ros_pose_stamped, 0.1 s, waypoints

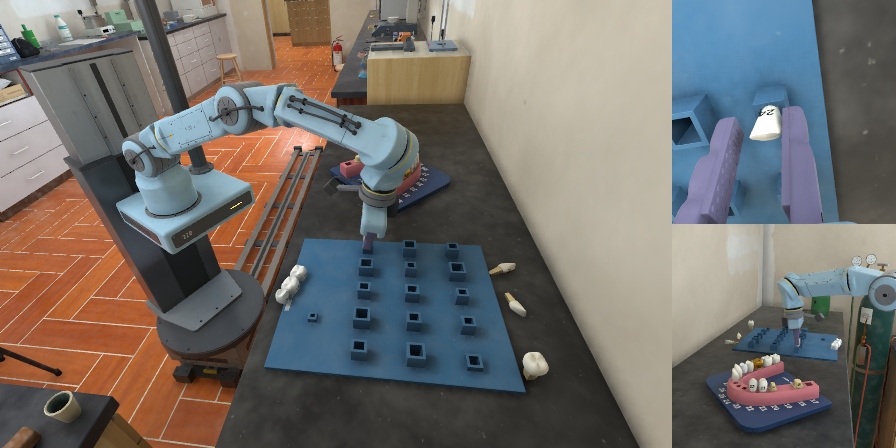R 723 86 51, -15 -8 -98, -51 86 1, 26. Camera 1017 -368 491, -51 61 -61, 79 61 -6
pose: {position: {x: 0.7232, y: 0.0862, z: 0.0510}, orientation: {x: 0.261, y: -0.961, z: 0.018, w: 0.085}}
gripper: {position: 0.0263}

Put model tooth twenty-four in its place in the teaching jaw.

pose: {position: {x: 0.7232, y: 0.0853, z: 0.0506}, orientation: {x: 0.261, y: -0.961, z: 0.018, w: 0.085}}
